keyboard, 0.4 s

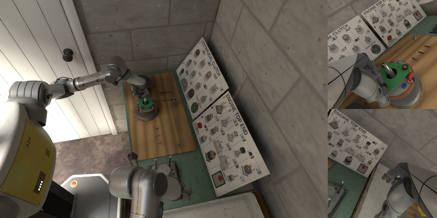R 30 730 168, 0 100 0, 100 0 7, 104, tips 9 -10 133, 25 112 135, 7 113 135, -11 113 131. L -111 931 739, 4 99 -10, -100 4 6, 0, tips 18 -39 122, 19 -62 124, 7 -48 71, -11 -46 63. Base. Camera 1041, 2 82 57, 100 -2 0

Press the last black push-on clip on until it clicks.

R> s1 L> f11 s1 thumb 1 -4 -2 index 1 4 -4 middle 0 -1 -3 ring 0 -2 -2
